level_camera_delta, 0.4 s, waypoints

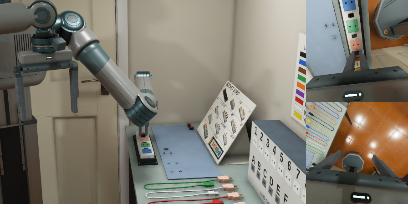R -276 369 1098, 0 100 0, -87 0 -49, 128. L -42 739 1898, 0 100 0, -99 0 -11, 17. Base. Camera 803, 0 30 96, 100 -1 0

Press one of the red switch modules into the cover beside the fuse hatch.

R499500500500500500500 L500522500499500501494 B500500500
